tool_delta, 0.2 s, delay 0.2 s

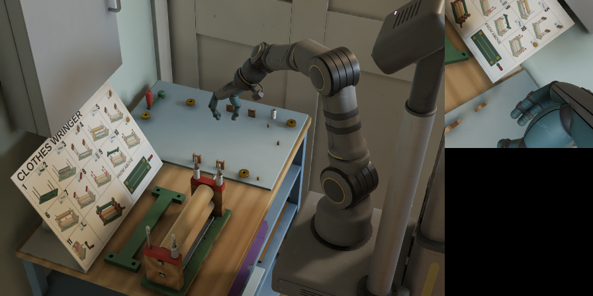R -1 1088 1407, 2 100 0, -98 2 18, 29, tips 13 18 104, 18 60 105, 4 60 105. Base. Camera 1249, -1 65 76, 100 1 0

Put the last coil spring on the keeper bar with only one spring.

R372445548498499504501t500501500i500500499m500500500
